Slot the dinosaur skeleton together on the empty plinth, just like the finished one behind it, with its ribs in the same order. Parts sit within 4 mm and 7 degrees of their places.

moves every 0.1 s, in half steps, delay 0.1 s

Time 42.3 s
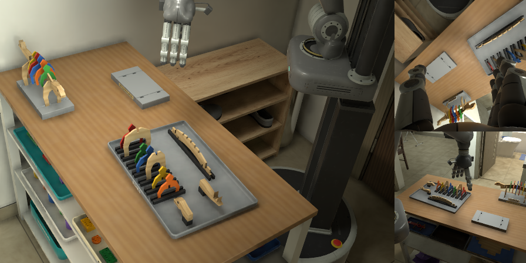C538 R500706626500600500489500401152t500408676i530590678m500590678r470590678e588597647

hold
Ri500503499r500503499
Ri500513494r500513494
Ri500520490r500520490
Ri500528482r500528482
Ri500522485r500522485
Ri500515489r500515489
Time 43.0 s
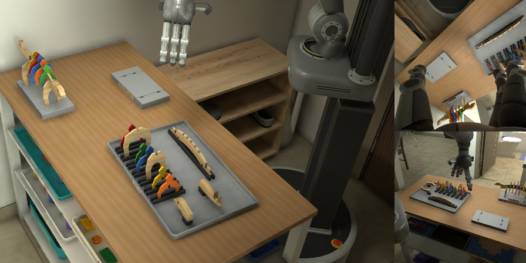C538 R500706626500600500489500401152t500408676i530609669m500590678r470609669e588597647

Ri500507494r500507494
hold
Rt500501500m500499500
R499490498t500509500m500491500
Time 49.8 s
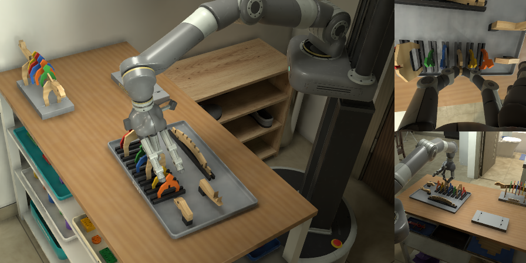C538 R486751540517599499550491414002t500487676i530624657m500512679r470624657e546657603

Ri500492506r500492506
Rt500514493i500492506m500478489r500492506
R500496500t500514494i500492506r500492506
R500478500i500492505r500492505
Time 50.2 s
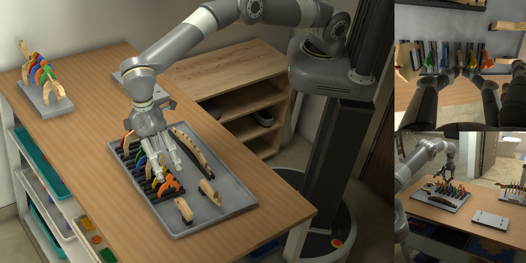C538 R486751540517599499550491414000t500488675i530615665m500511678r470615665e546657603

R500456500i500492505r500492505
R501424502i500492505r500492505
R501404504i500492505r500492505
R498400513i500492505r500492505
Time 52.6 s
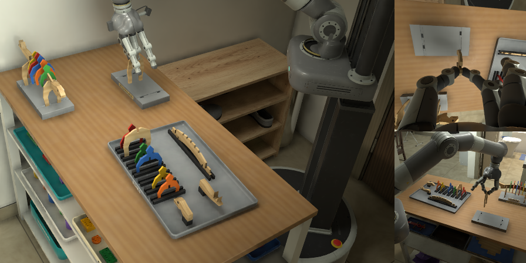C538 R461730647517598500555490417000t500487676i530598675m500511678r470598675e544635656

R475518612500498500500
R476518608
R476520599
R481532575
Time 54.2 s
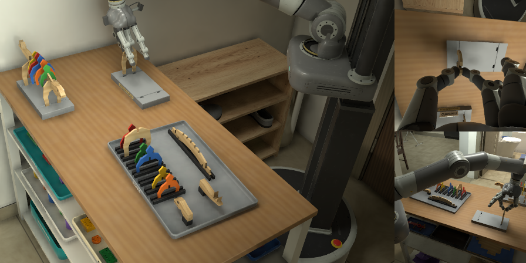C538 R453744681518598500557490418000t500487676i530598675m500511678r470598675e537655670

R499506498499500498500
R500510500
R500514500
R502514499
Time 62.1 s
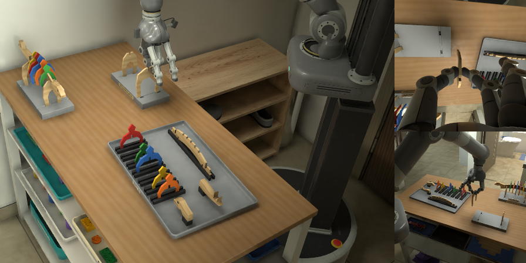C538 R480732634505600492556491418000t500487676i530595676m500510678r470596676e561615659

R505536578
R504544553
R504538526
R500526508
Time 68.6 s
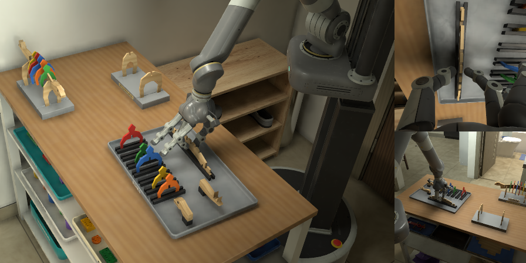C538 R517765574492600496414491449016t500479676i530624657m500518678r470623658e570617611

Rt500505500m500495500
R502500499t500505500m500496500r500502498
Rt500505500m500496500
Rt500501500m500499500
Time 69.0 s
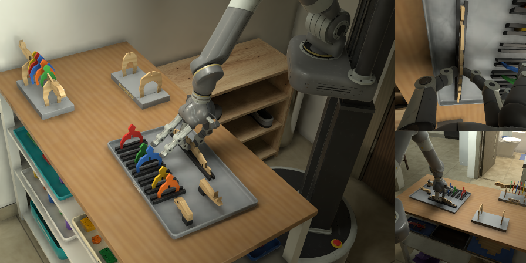C538 R517767574492600496414491449004t500485676i530624657m500512678r470622659e570617610

Rt500505498i500497503m500491496r500501499
Rt500510495i500494505m500483492r500497502
Rt500513493i500493506m500478489r500493505
Ri500492506m500480490r500492506
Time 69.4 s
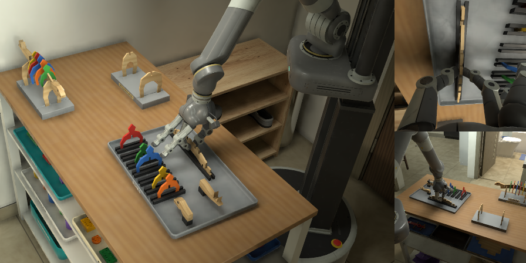C538 R517767574492600496414491449001t500486676i530622659m500511678r470620661e570617610

R500496500t500513494i500492506m500479490r500495504
R500478500i500492506r500498501
R499456502i500492505e522476512
R491438517i500492505r500499500e528466525
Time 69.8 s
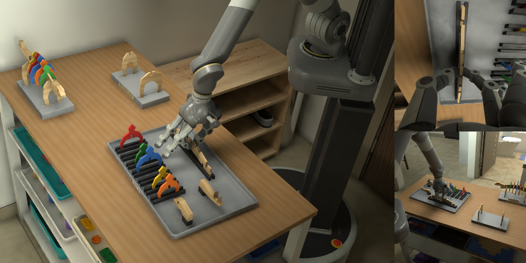C538 R517765574492600496414491449000t500487675i530613666m500510677r470609670e571616611

R481428535i500492505r500495503e527462540
R468434560500498500500i500492505r500493504e516466552
R457446580i500492504r500493504e504474555
R452452590499498498500e500480556
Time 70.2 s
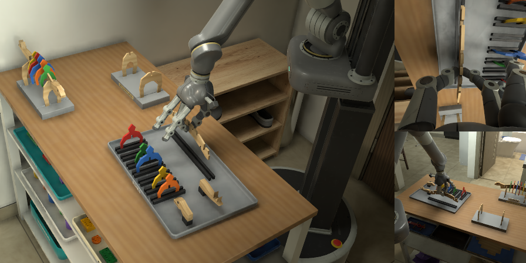C538 R513750581491600495415490448000t500487675i530603672m500510677r470605672e576609619

R451452592i500495502r500496502
R451452594500498500500i500496502
R449454593
R449462595502498499500r500498501
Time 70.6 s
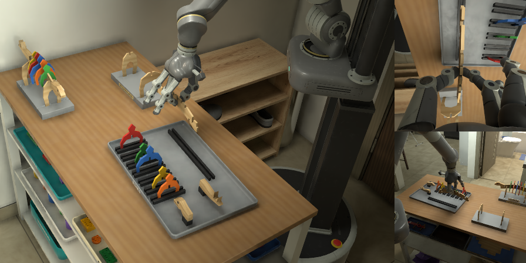C538 R502740601492600494416490447000t500487675i530596675m500510677r470599675e577605631

R448470597502496499500
R447478600
R445484602500498500500
R445488602500498500500
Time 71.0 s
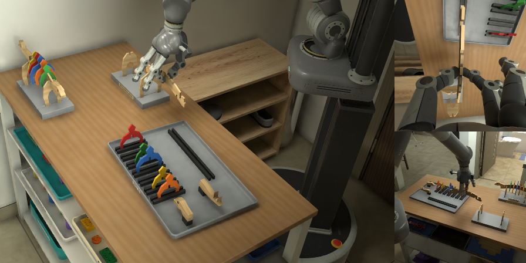C538 R491733623492600495417491445000t500487675i530594676m500510677r470598675e574605641

R447488600500498500500
R447486600501498502500
R447486600501498502500
R449492595502498499500
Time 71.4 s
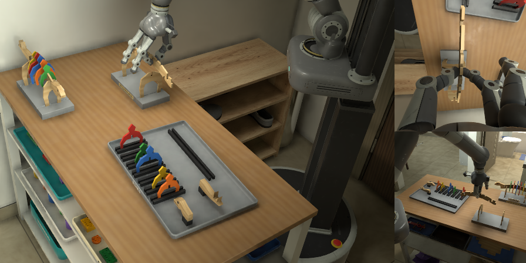C538 R479730645492600494418490444000t500487675i530594676m500510677r470598675e568608650

R455502585502498499500
R465522565
R478538544
R488538522
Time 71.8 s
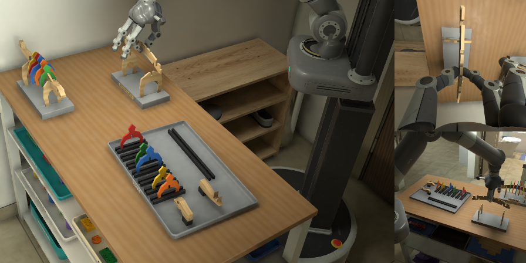C538 R469731664493600495419491443000t500487675i530594676m500510677r470598675e560615657

R496526507501500502500
R500514500
R502508499
hold
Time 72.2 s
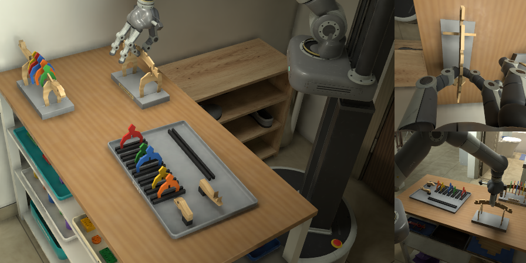C538 R468737667493600495419491443000t500487675i530594676m500510677r470598675e557618659

hold
hold
R500502500
R502506499499500502500
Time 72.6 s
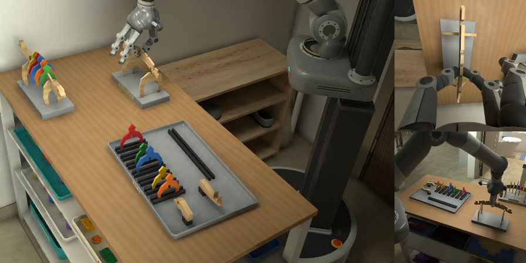C538 R468738667492600495419491443000t500487675i530594676m500510677r470598675e557618659

R502508499
R502508499
R500510500
R500514500
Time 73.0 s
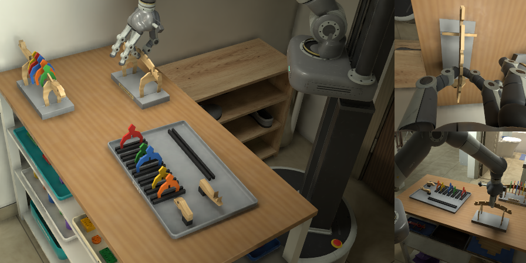C538 R468739667491599494419490443000t500487675i530594676m500510677r470598675e557618660

R500514500
R500512500
R500512500
R500512500
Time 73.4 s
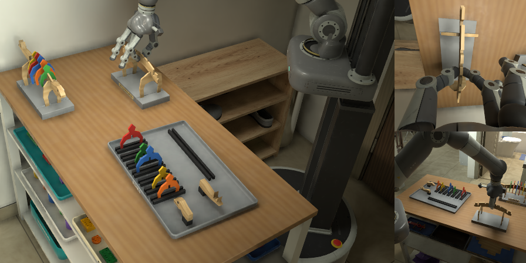C538 R468742666491599494419490443000t500487675i530594676m500510677r470598675e556620660

R500514500
R500514500
R501510502
R501506502
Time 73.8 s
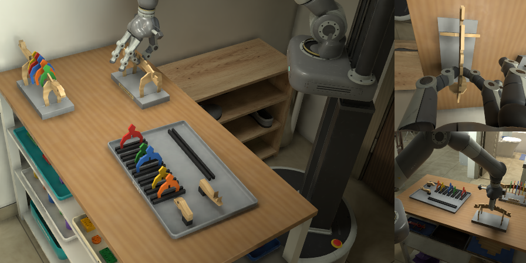C538 R468745666491599494419490443000t500487675i530594676m500510677r470598675e555621660

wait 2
Rt500509496m500484493r500499500
R500498500t500503499m500494498
Rt500499500m500501500r500501500
Rt500498500m500502500r500501500
Rt500497500m500503500
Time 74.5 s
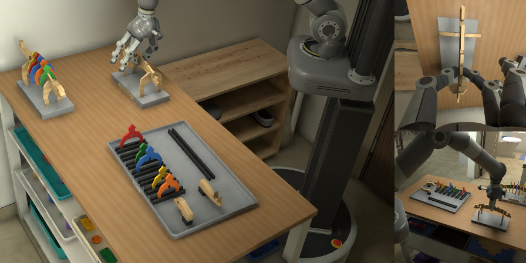C538 R468746667491599494419490443002t500486675i530594676m500511678r470597675e555621660

R500496500t500496500m500504500
R500480500t500494500i500515492m500506500r500513492
R501462496i500520489r500519488
R502444479i500523485r500520487
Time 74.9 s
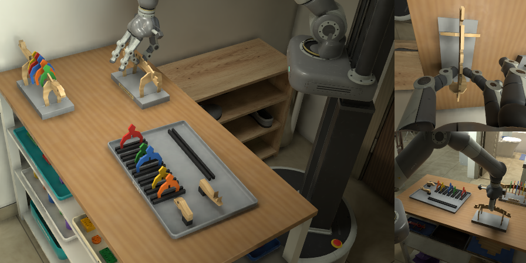C538 R468744667491599494419490443010t500482675i530597675m500516678r470600674e556620660

R504436457t500496500i500516489m500504500r500514489
R508454431t500491500i500511491m500510500r500509493
R509480412501502498500i500506495r500505496
R509500399t500493500i500502498
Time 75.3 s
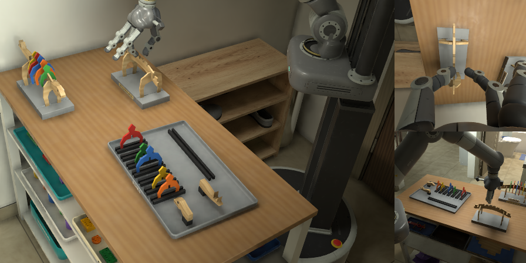C538 R469732658491599494419489443022t500477675i530622660m500522678r470619662e561615655

R511508390501502498500i500505496
R512510388r500502498
R512512388500502500500i500504496
R512514388500502500500i500501499
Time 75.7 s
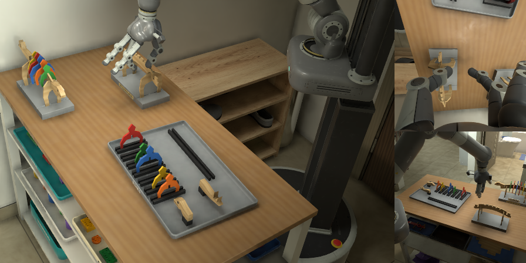C538 R471733634492600496418491444035t500470676i530624658m500528678r470624658e561614645

R512512388499502498500
R510510388499502498500e499512442
R510510388500502500500
R512512388500502500500
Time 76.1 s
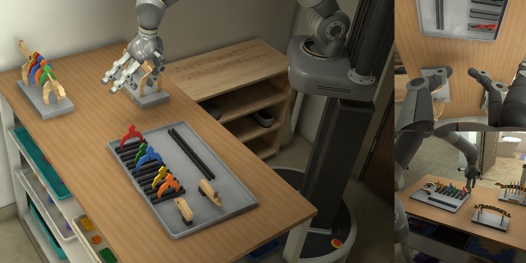C538 R473736609493600496416492446035t500470676i530625657m500528678r470625657e561616633

R513512390500502500500
R511510390500502500500
R513510390500502500500
R512512394499502498500
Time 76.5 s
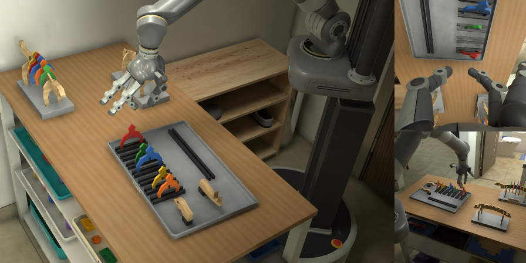C538 R476738585493600497415493447035t500470676i530625657m500528678r470625657e560621620

R510516401498502499500
R506528425498502501500
R506538450
R503536474
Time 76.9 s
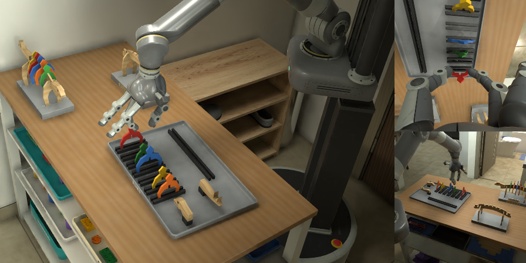C538 R478743563494600497414493449035t500470676i530625657m500528678r470625657e559629609

R501524489
R499512498
R502506499
R501504502
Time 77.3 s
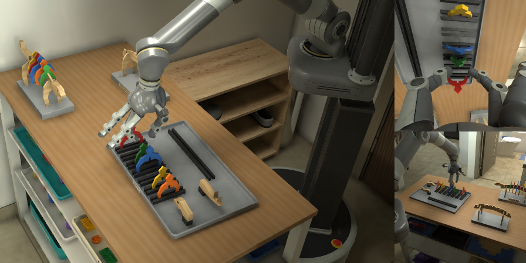C538 R479748560494600496415493449035t500470676i530625657m500528678r470625657e557632607

hold
hold
hold
R500512500
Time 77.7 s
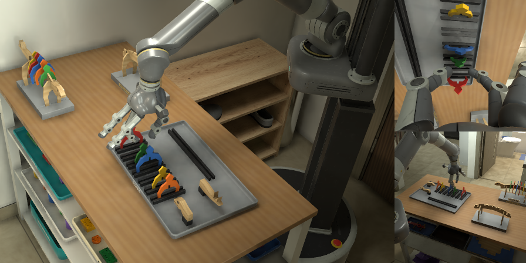C538 R479749560494600496415493449035t500470676i530625657m500528678r470625657e557632607

R500528500
R500538500
R500540500
R500532500
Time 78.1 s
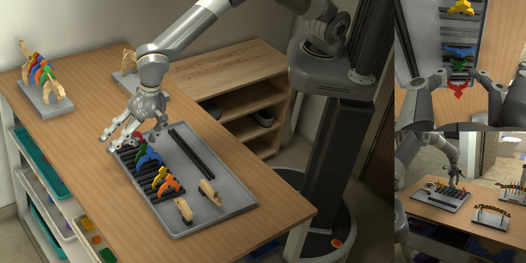C538 R479754560494600496414493449035t500470676i530625657m500528678r470625657e556635606

R501524502t500503500m500496500
R500514500t500504500
R500508500m500496500
Rt500504500m500496500
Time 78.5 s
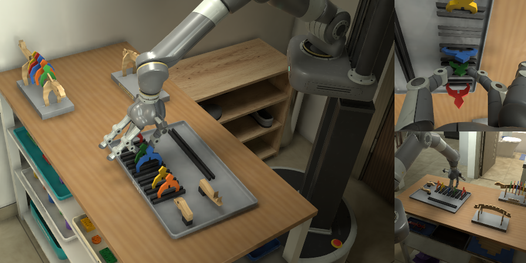C538 R479760560494600496415493449031t500472675i530625657m500526678r470625657e554638605

Rt500504500m500496500
R501500502t500504500m500496500
Rt500504500m500496500
Rt500504500m500496500
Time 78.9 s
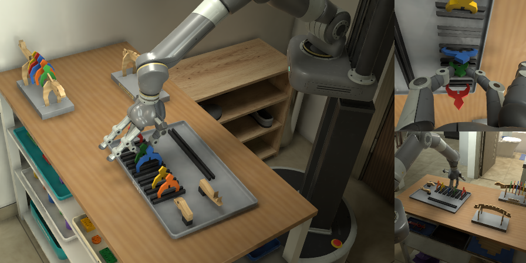C538 R479760560494600496415493449022t500476675i530625657m500522678r470625657e554638605

Rt500504500m500496500
Rt500502500m500496499
Rt500506497i500495504m500488495r500495505
Rt500511495i500493506m500480491r500493506
Rt500513495i500493506m500479491r500493506
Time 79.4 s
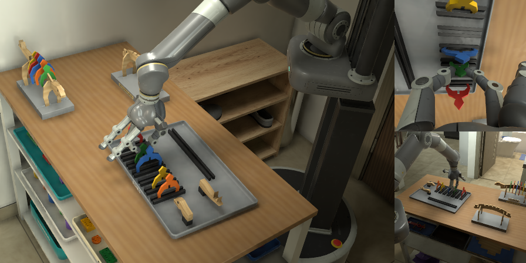C538 R479760560494600496415493449017t500479676i530624658m500519678r470624658e554638605

R502496499t500513495i500492506r500492506
R502478499i500492506r500492506
R501452502i500492506r500492506
R498422509i500492505r500492505
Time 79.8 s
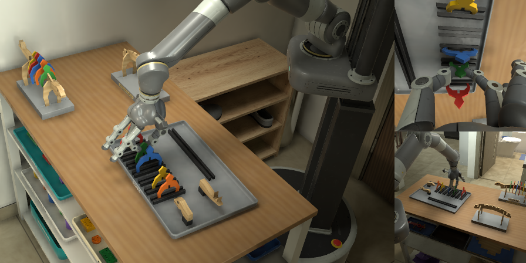C538 R479759560494600496415493449014t500480675i530614665m500517677r470614665e555637605

R496402520i500492505r500492505
R492404548i500492505r500493504
R490418576i500492504r500493504
R484444599501498498500
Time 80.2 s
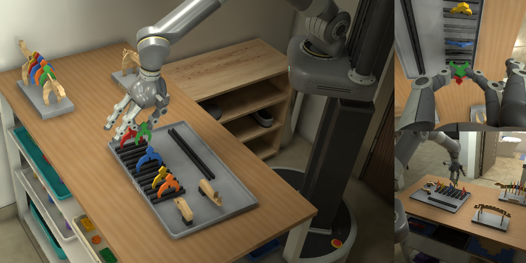C538 R478740565493600496415492448014t500480675i530605671m500518677r470605671e560627611

R481468610i500496502r500495503
R481482617501498498500i500495502r500496502
R482484618500498500500
R481484617500498500500
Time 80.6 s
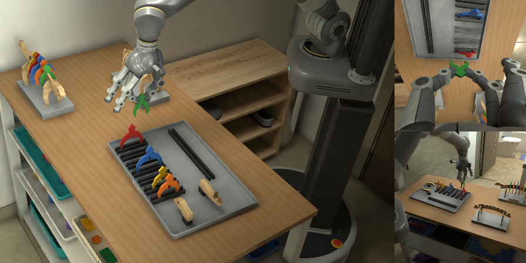C538 R474731588494600496415493447014t500480675i530598675m500518677r470599675e561619623

R481486617502498499500
R481486617502498499500r500499500
R483484618501498498500
R483482616501498498500
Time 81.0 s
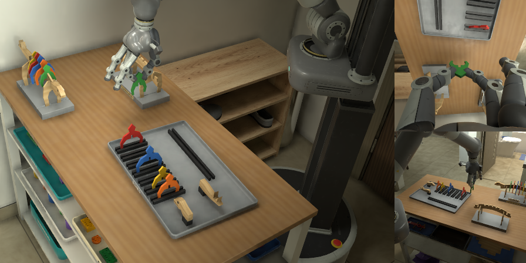C538 R470727614494600496416493446014t500480675i530595676m500518677r470597676e561615635

R481484617500498500500r500498501
R481486617500498500500
R481486617502498499500
R481488617502498499500
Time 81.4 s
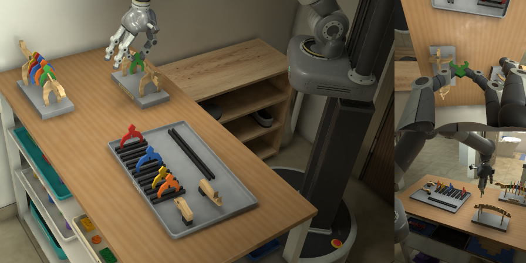C538 R466724640495600496417494444014t500480675i530595676m500518677r470595676e560615646

R482490614500498500500e487516541
R484498612500498500500e485520540
R483510597500498500500
R489532572
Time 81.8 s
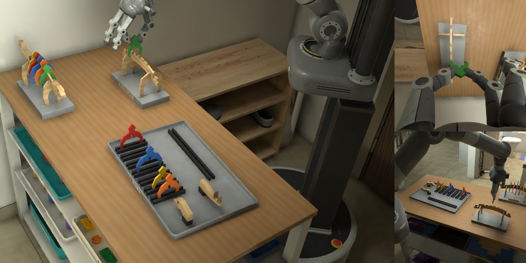C538 R462722665496600496418494443014t500480675i530595676m500517677r470594677e557619656

R493550546
R496546522
R498530507
R500516500
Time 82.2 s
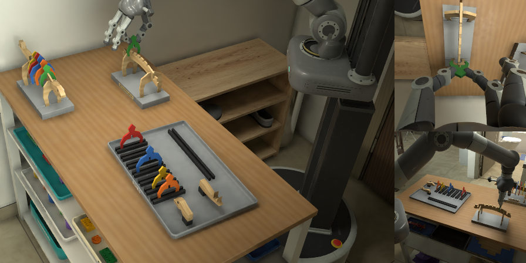C538 R460731677496600496419494442014t500480675i530595676m500517677r470594677e553624662

R501508498
R501502498500498500500
R500500500
hold
